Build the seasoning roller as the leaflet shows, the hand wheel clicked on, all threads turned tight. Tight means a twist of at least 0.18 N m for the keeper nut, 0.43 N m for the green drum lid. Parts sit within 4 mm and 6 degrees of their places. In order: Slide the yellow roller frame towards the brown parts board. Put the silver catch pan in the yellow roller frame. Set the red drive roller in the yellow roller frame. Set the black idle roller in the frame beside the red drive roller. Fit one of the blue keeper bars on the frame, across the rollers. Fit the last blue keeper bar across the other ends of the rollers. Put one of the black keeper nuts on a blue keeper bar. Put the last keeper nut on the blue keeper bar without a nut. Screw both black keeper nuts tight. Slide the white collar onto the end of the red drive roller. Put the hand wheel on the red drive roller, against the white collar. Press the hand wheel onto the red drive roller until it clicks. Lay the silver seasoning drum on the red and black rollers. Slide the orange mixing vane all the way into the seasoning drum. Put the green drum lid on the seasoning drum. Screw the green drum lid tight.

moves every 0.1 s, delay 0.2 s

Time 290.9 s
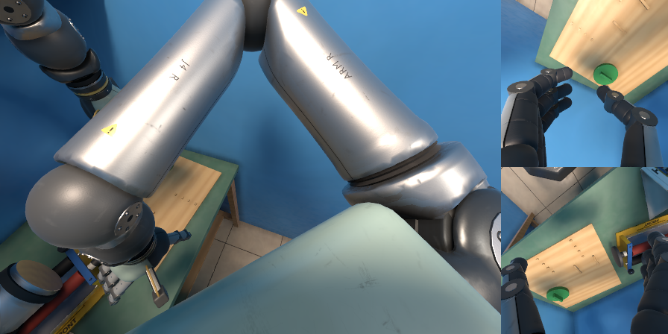C554 R449611270474597501428481433126t500415639i523583642m500583641r477583641e505515326 L434582335498599517401500488032t500526645i523476647m500476646r477476647e399499258 E473554

B514502456
B510502468
B507501479
B503500491
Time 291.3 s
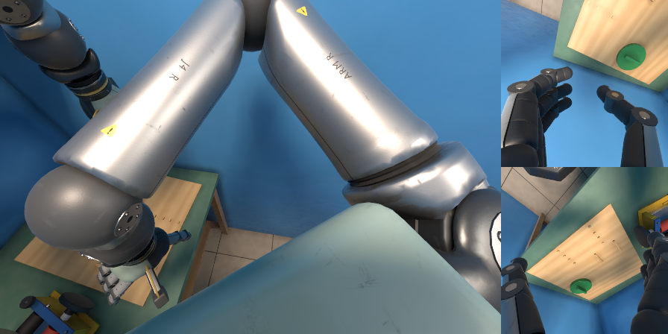C554 R449611270474597501428481433126t500415639i523583642m500583641r477583641e505515326 L434582334498599517401500488032t500526645i523476647m500476646r477476647e399498257 E473554

hold
hold
hold
hold
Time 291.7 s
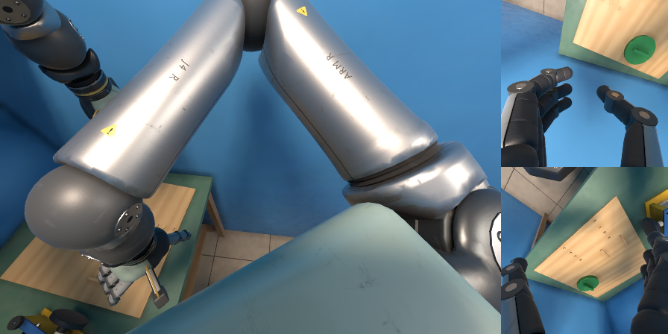C554 R449611270474597501428481433126t500415639i523583642m500583641r477583641e505515326 L434582334498599517401500488032t500526645i523476647m500476646r477476647e399499257 E473554

hold
hold
hold
hold
